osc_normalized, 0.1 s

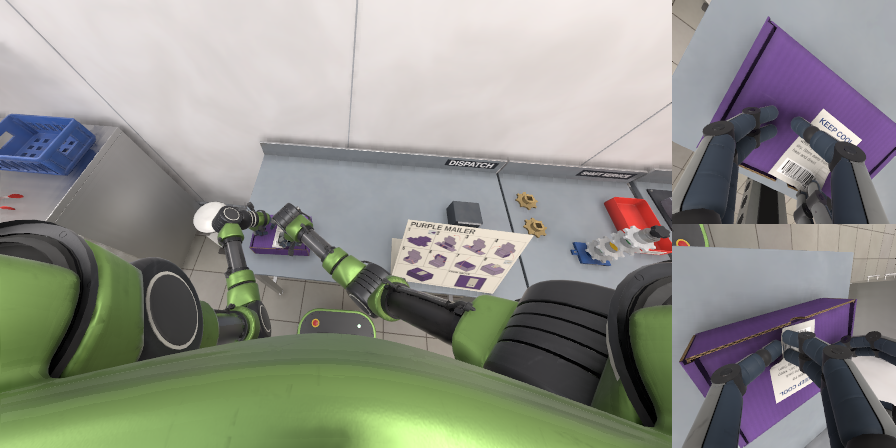R 417 229 101, 2 50 -87, 4 87 50, 0, tips 0 -9 146, 12 6 147, -12 6 147. L 478 321 97, 17 0 -98, 49 -86 9, 14, tips 0 16 146, 12 -15 146, -12 -14 146. Base. Camera 92 4 962, 44 3 -90, 7 -100 0

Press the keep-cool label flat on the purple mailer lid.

[0.010, -0.001, 0.001, 0.008, 0.081, 0.000, 0.99, 0.000, 0.020, -0.005, 0.000, -0.018, -0.005, 0.000, -0.012, -0.005, 0.000, 0.000, 0.000, 0.000, 0.000, 0.000, 0.64, 0.000, 0.000, 0.000, 0.000, 0.000, 0.000, 0.000, 0.000, 0.000, 0.000, 0.000, 0.000]
